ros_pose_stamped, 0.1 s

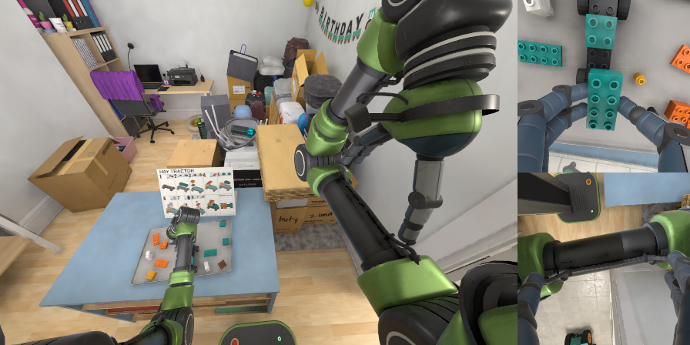R 275 -199 1501, 0 0 -100, 100 0 0, 126, tips 0 -75 146, 12 74 147, -12 74 147. L 502 316 871, 0 0 -100, -10 100 0, 25, tips 0 21 144, 12 -22 146, -12 -22 146. Base. Camera 116 -6 1703, 71 -6 -70, -8 -100 0
right_pose: {position: {x: 0.2752, y: -0.1990, z: 1.5012}, orientation: {x: -0.707, y: -0.707, z: 0.002, w: 0.001}}
right_gripper: {position: 0.1261}
right_thumb: {thumb_x: 0.0000, thumb_y: -0.0748, thumb_z: 0.1456}
right_index: {index_x: 0.0115, index_y: 0.0736, index_z: 0.1467}
right_middle: {middle_x: -0.0115, middle_y: 0.0736, middle_z: 0.1467}
left_pose: {position: {x: 0.5016, y: 0.3157, z: 0.8705}, orientation: {x: -0.049, y: 0.999, z: -0.002, w: 0.002}}
left_gripper: {position: 0.0254}
left_thumb: {thumb_x: 0.0000, thumb_y: 0.0207, thumb_z: 0.1441}
left_index: {index_x: 0.0115, index_y: -0.0218, index_z: 0.1460}
left_middle: {middle_x: -0.0115, middle_y: -0.0218, middle_z: 0.1460}
base: {forward: 0.0000, left: 0.0000, turn_left: 0.000}

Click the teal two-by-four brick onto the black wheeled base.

right_pose: {position: {x: 0.2754, y: -0.1988, z: 1.5012}, orientation: {x: -0.707, y: -0.707, z: 0.001, w: 0.001}}
left_pose: {position: {x: 0.4884, y: 0.3038, z: 0.8639}, orientation: {x: -0.049, y: 0.999, z: -0.004, w: -0.001}}
left_gripper: {position: 0.0105}
left_thumb: {thumb_x: 0.0000, thumb_y: -0.0027, thumb_z: 0.1339}
left_index: {index_x: 0.0115, index_y: -0.0022, index_z: 0.1391}
left_middle: {middle_x: -0.0115, middle_y: -0.0023, middle_z: 0.1391}
base: {forward: 0.0000, left: -0.0001, turn_left: 0.000}
